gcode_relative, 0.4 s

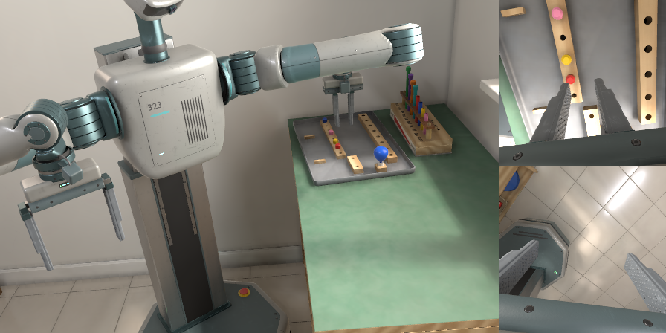R 412 -344 288, 0 0 -100, 0 -100 0, 128. L 37 631 115, 0 1 -100, 48 88 1, 36. Base. Camera 1252 -414 833, -78 42 -48, 52 84 -12

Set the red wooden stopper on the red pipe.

T2 G91 G1 X-3.2 Y-14.9 Z-39.6 A-0.1 B0.3 C0.4 S36.0
